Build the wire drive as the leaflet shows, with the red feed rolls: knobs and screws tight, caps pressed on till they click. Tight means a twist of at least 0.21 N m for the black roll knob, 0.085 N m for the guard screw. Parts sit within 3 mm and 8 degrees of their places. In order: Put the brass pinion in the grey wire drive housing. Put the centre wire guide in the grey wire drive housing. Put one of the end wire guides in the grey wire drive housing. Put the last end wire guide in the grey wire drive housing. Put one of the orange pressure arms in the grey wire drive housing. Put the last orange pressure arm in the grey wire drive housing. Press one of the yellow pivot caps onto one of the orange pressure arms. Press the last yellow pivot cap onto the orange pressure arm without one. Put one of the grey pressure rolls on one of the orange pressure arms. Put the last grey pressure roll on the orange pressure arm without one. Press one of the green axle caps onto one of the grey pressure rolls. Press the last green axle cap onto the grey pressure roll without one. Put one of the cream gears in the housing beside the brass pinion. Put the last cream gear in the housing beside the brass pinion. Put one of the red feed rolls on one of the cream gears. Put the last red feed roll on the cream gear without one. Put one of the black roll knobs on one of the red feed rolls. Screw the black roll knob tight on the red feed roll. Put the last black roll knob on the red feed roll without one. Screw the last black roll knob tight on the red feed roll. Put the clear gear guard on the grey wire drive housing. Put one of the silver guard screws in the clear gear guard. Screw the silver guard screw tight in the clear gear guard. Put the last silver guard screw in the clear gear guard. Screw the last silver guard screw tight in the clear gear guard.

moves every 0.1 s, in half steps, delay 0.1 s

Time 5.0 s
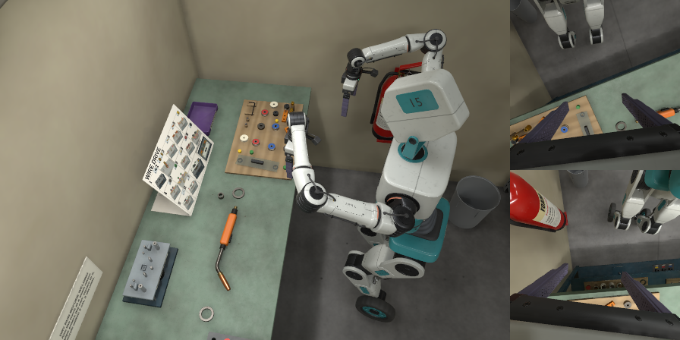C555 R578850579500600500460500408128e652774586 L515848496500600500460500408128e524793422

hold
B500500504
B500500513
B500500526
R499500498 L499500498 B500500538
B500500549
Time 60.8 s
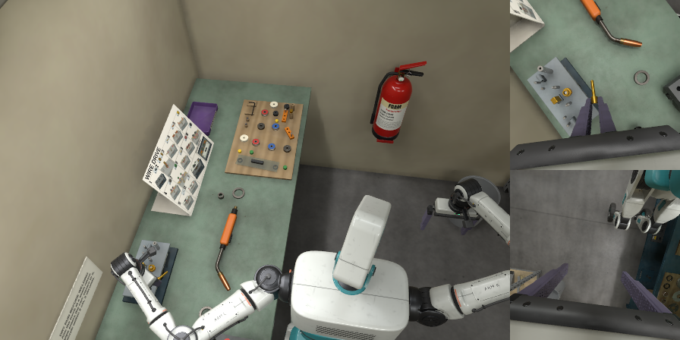C555 R644850420500600500401500516128e669774350 L376867376512597522585501447015e425819316

L397500443528446489500
L402510449526448490500
L427542464519464493500
L456568479508482498500
L479564493501492502500
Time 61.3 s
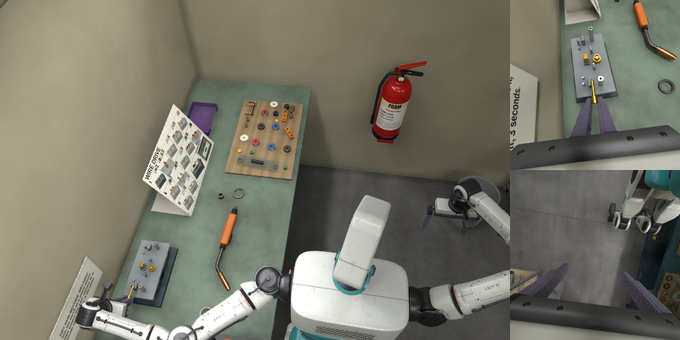C555 R644850420500600500401500516128e669774350 L355876364508588546599500483015e423826320

L493544499
L500522500
hold
hold
hold
L503500501
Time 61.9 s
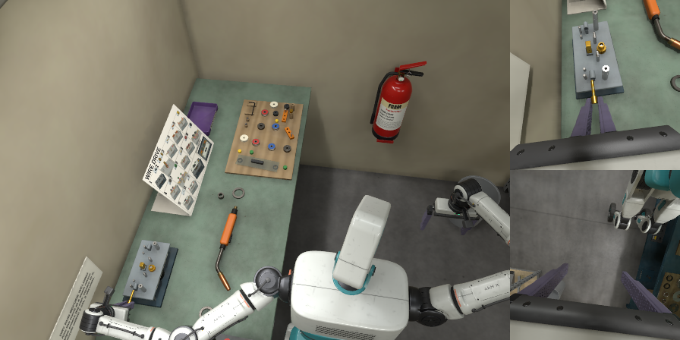C555 R644850420500600500401500516128e669774350 L354882364507589546599500484015e423829320

L506498499502498499500
L504498500
hold
L501500506
L502500508
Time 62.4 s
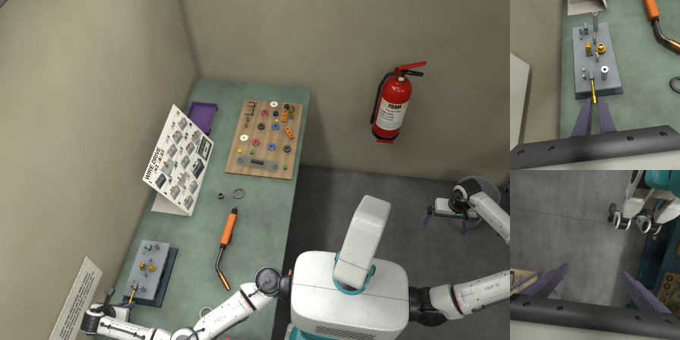C555 R644850420500600500401500516128e669774350 L355882364507588546599500485015e424829319

L502500508
L502500508
hold
hold
hold
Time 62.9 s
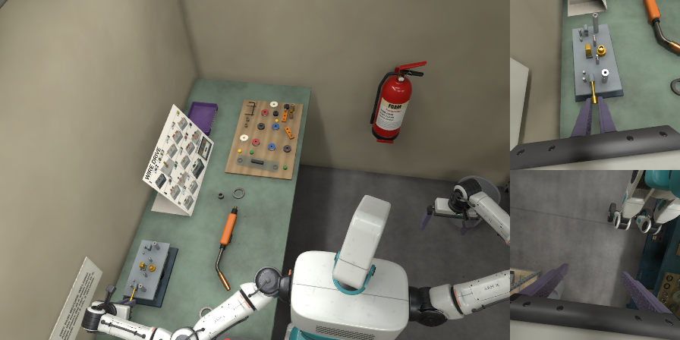C555 R644850420500600500401500516128e669774350 L355882366507588546599500485015e424830319

L502500508
L502500519
L503500525
L504500527
L504498527
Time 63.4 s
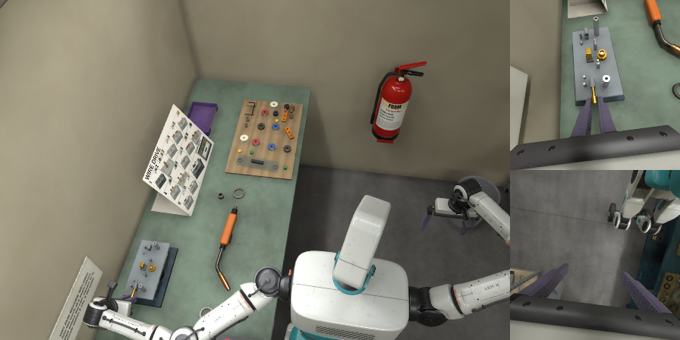C555 R644850420500600500401500516128e669774350 L356882371507588546599500485015e423830320

L505498524
L504500518
L503500510
L500500504
hold
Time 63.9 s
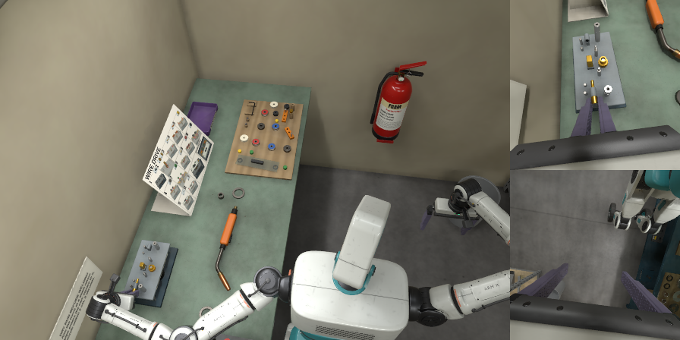C555 R644850420500600500401500516128e669774350 L356882375507588546599500485015e423831320

L501498502
hold
L501500502500500500514
L501500502500500500513
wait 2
L499498498
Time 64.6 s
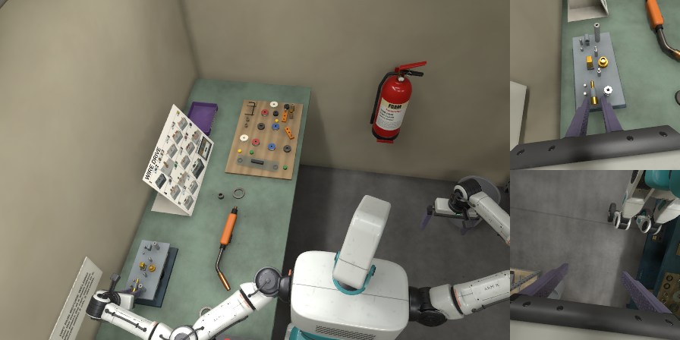C555 R644850420500600500401500516128e669774350 L357882375507589546599500485028e423831320

L498484492
L497466484
L498444481
L498432486
L499440494
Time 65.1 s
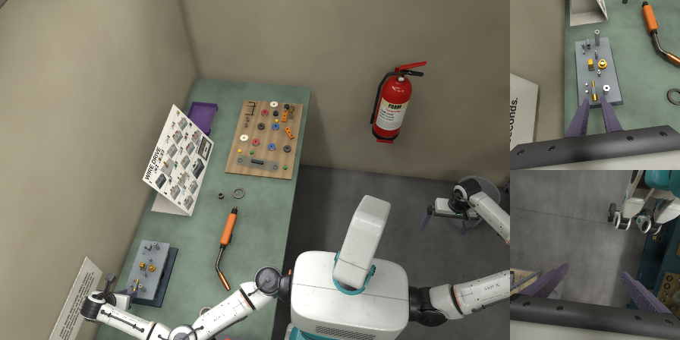C555 R644850420500600500401500516128e669774350 L356870371507589546599500485028e422825320

L501458502
L501480502
hold
hold
hold
hold
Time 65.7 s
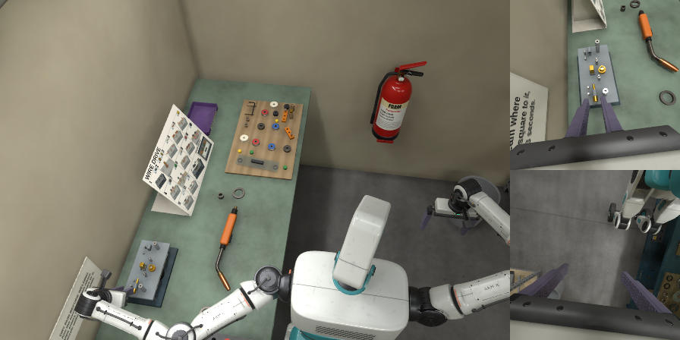C555 R644850420500600500401500516128e669774350 L356865372507589546599500485028e422822320

hold
L499502498
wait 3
B503500500
B511500500
B523500500
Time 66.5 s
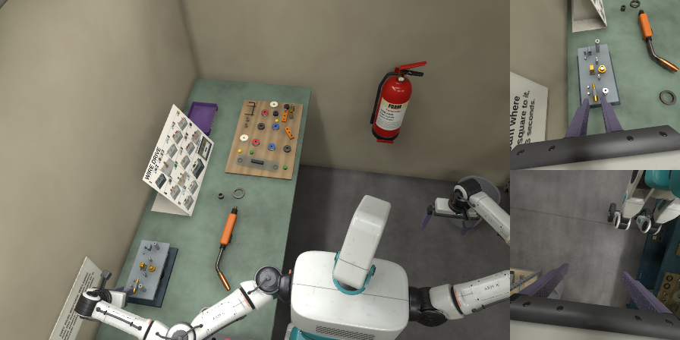C555 R644850420500600500401500516128e670774351 L356865372507588546599500485028e422822322

B535500499
B545500499
B552500499
B558500499
B562500499
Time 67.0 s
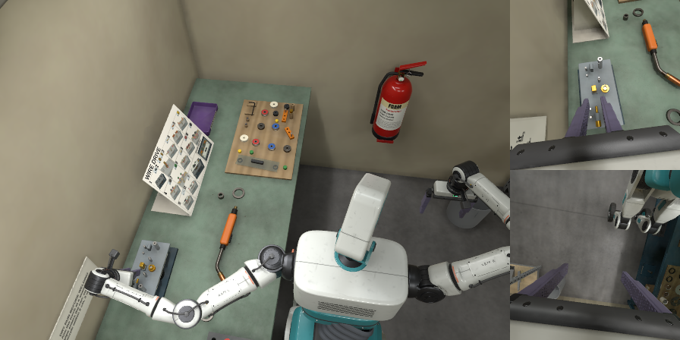C555 R648850446500600500401500517128e674774376 L360865399507588546599500485028e426822348

B563500499
B562500499
B558500499
B553500499
B546500499
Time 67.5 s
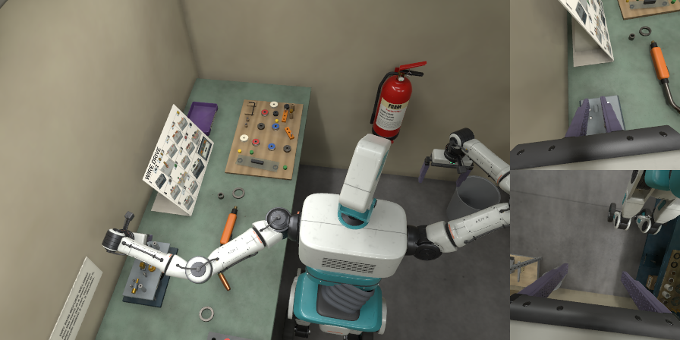C555 R654850477500600500401500517128e679774409 L366865431507589546599500485028e432822382

B537500499
B526500499
B515500500
hold
hold
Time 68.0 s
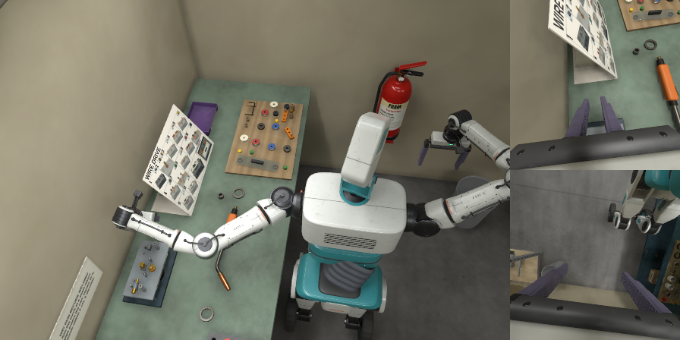C555 R657850492500600500401500517128e682774422 L368865447507589546599500484028e434822395

hold
hold
hold
hold
hold
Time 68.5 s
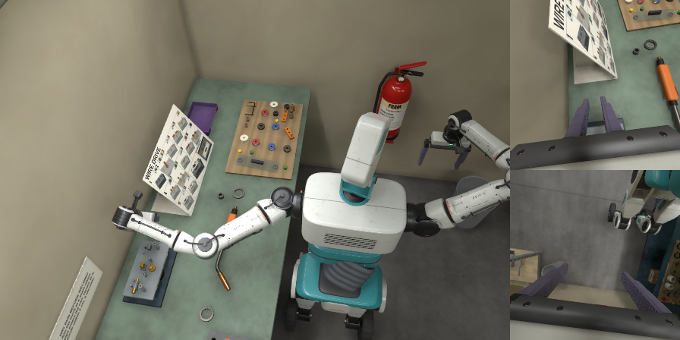C555 R657850492500600500401500517128e681774421 L368865446507589546599500484028e434822394

L520504508493512504500
L543508519486524507500
L567512527478536509500
L585516536472548511500
L587518542469554513500
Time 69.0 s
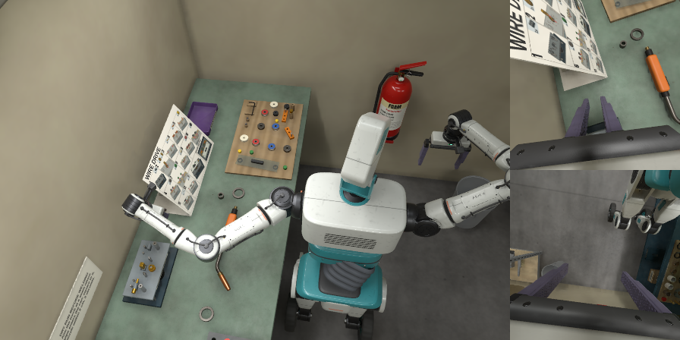C555 R657850492500600500401500517128e681774421 L385868453510596525589503454028e436821392

L585516545467556514500
L572516551472556520500
L556516555477554525500
L547514559479554526500
L543512566480554528500
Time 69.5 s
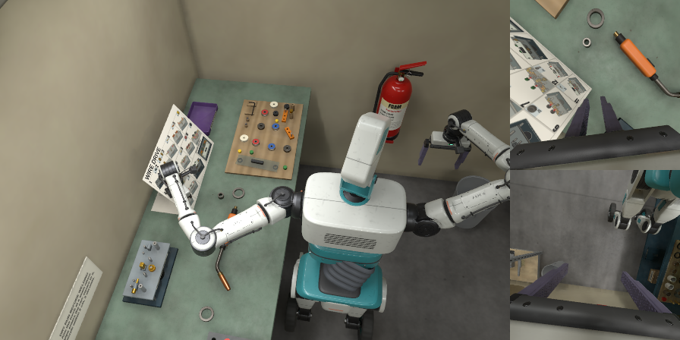C555 R657850492500600500401500517128e681774421 L401872467495600499556502417028e432815398

L544512576485554529500e475492557
L544512590488552530500e472500570
L544512603493550530500
L547512613495550531500
L550510616498552532500
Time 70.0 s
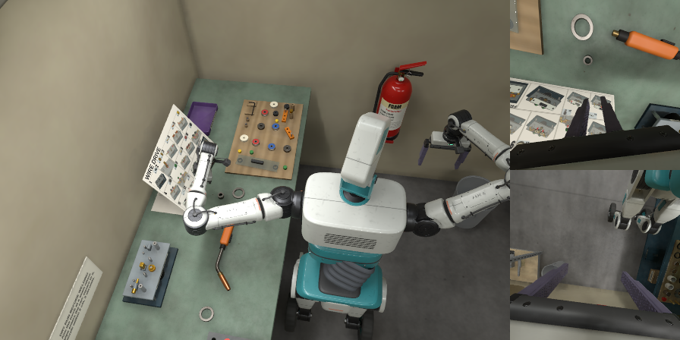C555 R657850492500600500401500517128e681774421 L413875493464593498508501400028e424813420

L555508616500550531500
L560506613503544528500
L567506610507538523500
L574506606510534520500
L576506605510534520500
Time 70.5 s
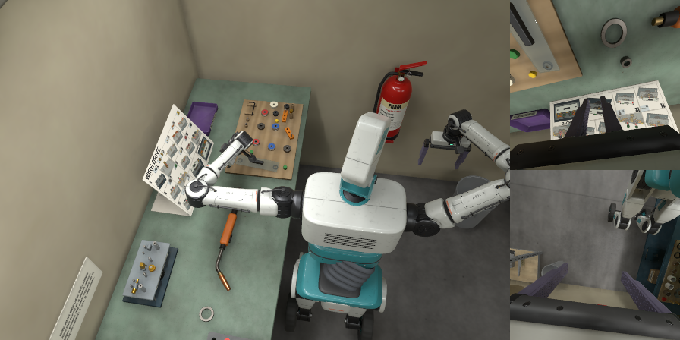C555 R657850492500600500401500517128e681774421 L431877524444581520467501405028e424819450

L577506607510534520500
L578504604510534520500e533528589
L582504602512534519500
L587502600512534519500
L595506589512532514500
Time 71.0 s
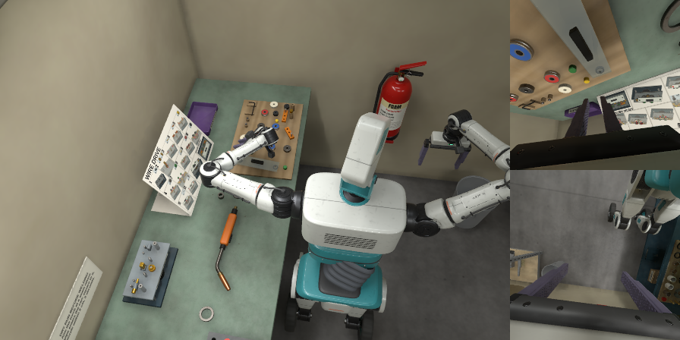C555 R657850492500600500401500517128e681774421 L454879554441566546439500421028e435828476

L602504581514528511500
L606504575514528511500
L610504573514528511500e560518558
L610504573515526508500e565516555
L611502572515526508500e567516550
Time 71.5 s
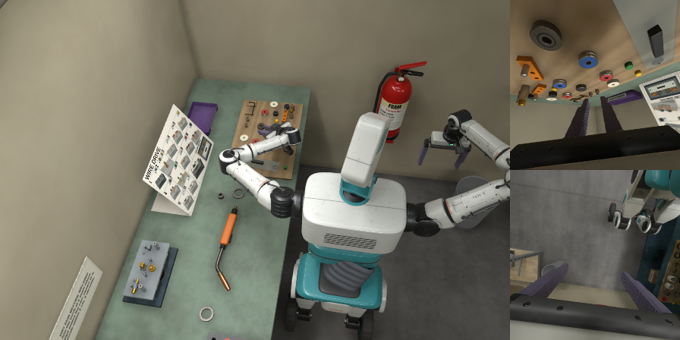C555 R657850492500600500401500517128e681774421 L484880575450553568420502440028e452834494

L610502570514528511500
L609502571513528509500
L602506568513526509500
L589506563512524507500e560508526
L552510557507516505500
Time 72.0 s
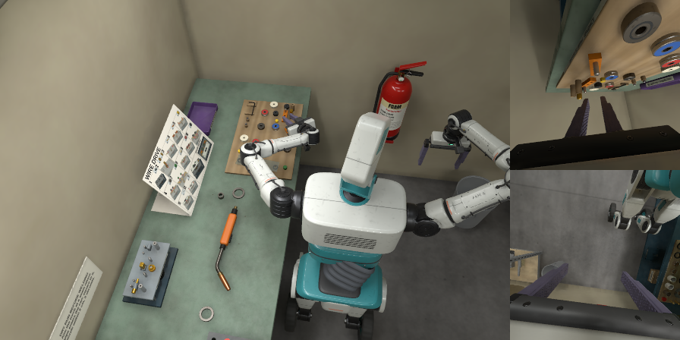C555 R657850492500600500401500517128e681774421 L515881596465538585407500462028e472839504

L518512549504508503500
L499510530
L495504509
hold
hold
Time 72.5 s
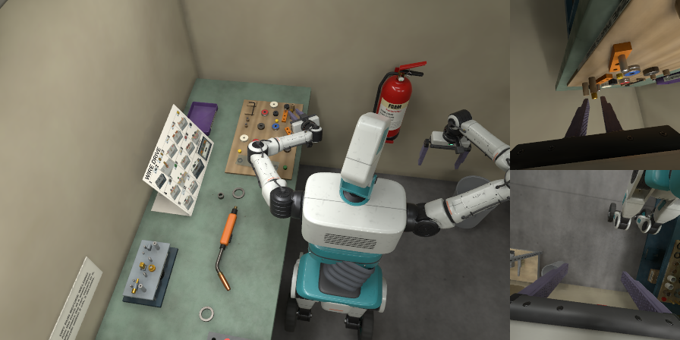C555 R657850492500600500401500517128e681774421 L516882601466537587407499464028e476839505

hold
hold
hold
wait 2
L494508514
L490514529
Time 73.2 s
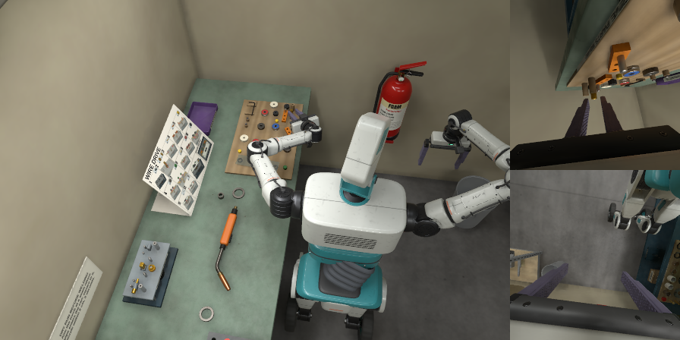C555 R657850492500600500401500517128e681774421 L515883603466537586407500464028e476840505

L491514531
L494510525
L497506513
L497502504
hold
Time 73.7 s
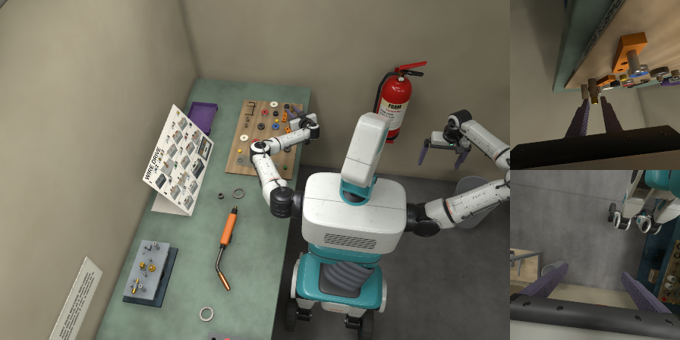C555 R657850492500600500401500517128e681774421 L513885608466537586407500464028e478841506

hold
L500500500500500500473
hold
hold
hold
hold
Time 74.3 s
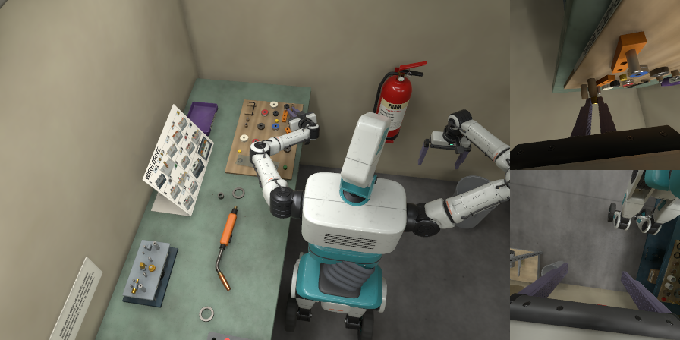C555 R657850492500600500401500517128e681774421 L513885608466537586407500464015e478841506

hold
L500496500
L500474500
L500444500e488470504
L500412500e485456505
L496394495499500498500e477450503
L479410475492502497500e459452493
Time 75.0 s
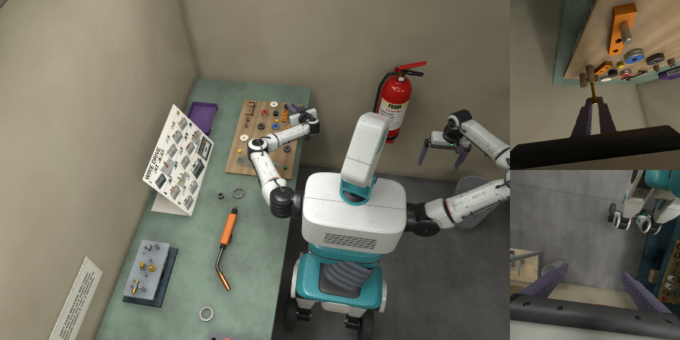C555 R657850492500600500401500517128e681774421 L513867608467538586407500464015e474832506

L458440451483504497500e436460478
L438476428474506497500e413468460
L425506410467506496500e407476448
L417520400464506495500e406480435
L417520398466506494500
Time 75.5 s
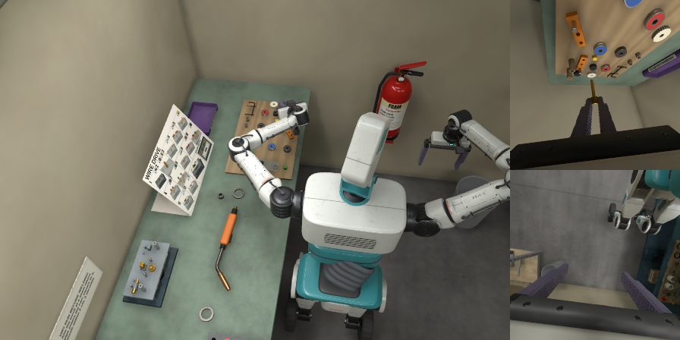C555 R657850492500600500401500517128e682774421 L498861589473557578405496470015e451823494

L417518398467506496500
L417518396468506498500
L417518396468506498500
L417516396468506498500
L417514396468504498500
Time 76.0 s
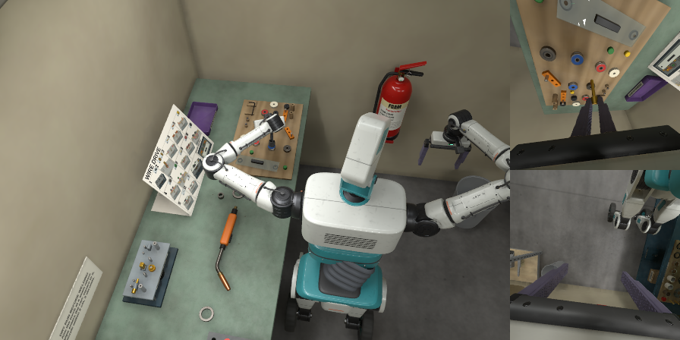C555 R657850492500600500401500517128e682774421 L475865561480578559403491478015e431820469

L417514396470504499500
L416514397470506499500
L415514395470506499500
L413512396473504500500
L413512396473504500500e490498407
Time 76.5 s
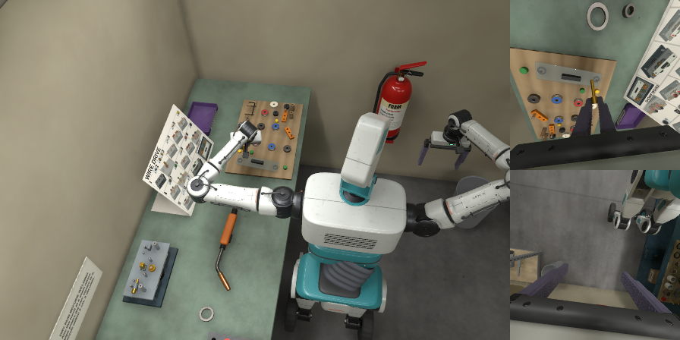C555 R657850492500600500401500517128e682774421 L452868532484591538402488487015e423818441

L414510397473504500500e499502416
L414510397474504502500e504502422
L412510398474506502500
L411508401474506502500
L409506402475504503500
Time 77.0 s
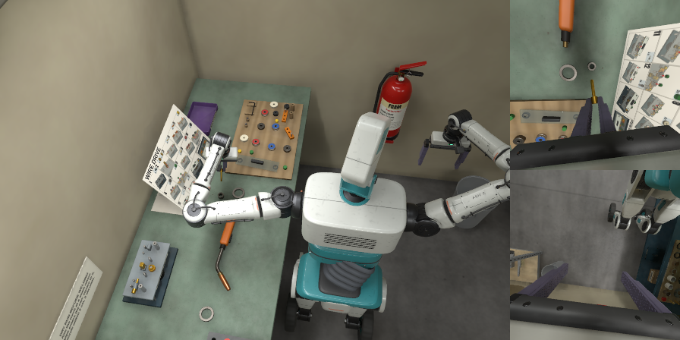C555 R657850492500600500401500517128e682774421 L428871503485598516401486496015e424818418

L409506402475504503500e513496449
L409506402477504503500
L409506402477504503500
L408506403475504503500
L407506405476504505500e509490478
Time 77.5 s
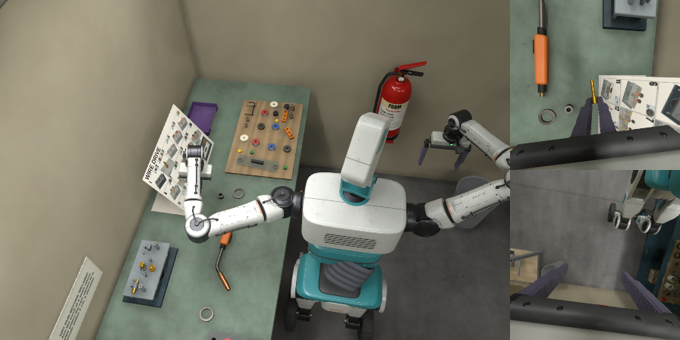C555 R657850492500600500401500517128e682774421 L403873475484599494401484503015e428814406

L406504408478506504500
L404504409478506504500
L404504409478504504500
L408506412478504506500
L418516424480504505500
